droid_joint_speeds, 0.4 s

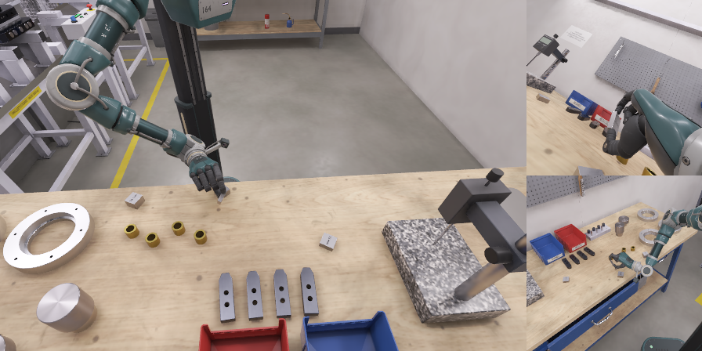R joints 19 61 -83 100 114 87 -43, 463 -333 973, 82 -27 -50, 46 -21 86, 18, tips 17 24 107, 18 69 108, 6 45 63, -10 43 56, -22 42 51. Torso joints 883. Camera 834 -597 1506, -46 52 -72, 75 66 -1

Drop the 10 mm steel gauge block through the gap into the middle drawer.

[-0.18, -0.50, 0.15, -0.03, 0.00, 0.63, 0.11, 0.97, 0.000, 0.000, 0.000, 0.000, 0.000, 0.000, 0.000, 0.000, 0.000, 0.000, 0.000, 0.000, 0.000, 0.000, 0.000, 0.003]
